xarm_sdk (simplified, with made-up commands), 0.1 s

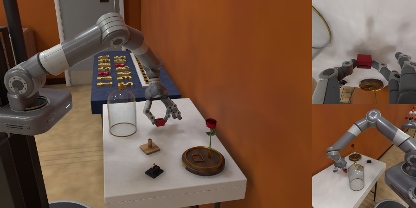R 522 323 64, 20 -32 -93, 84 55 -1, 37, tips 0 -31 176, 30 96 176, 0 29 178, -30 96 175. Camera 754 -898 725, -18 89 -42, 98 20 0
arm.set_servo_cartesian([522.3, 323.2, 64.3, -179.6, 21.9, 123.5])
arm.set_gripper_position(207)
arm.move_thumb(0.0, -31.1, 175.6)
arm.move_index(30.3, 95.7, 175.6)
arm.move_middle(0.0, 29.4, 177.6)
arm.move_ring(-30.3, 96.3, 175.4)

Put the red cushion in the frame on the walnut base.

arm.set_servo_cartesian([539.3, 303.1, 75.2, -179.6, 21.9, 128.0])
arm.set_gripper_position(126)
arm.move_thumb(0.0, -23.2, 173.5)
arm.move_index(30.3, 94.2, 176.3)
arm.move_middle(0.0, 17.6, 174.6)
arm.move_ring(-30.3, 94.4, 176.1)
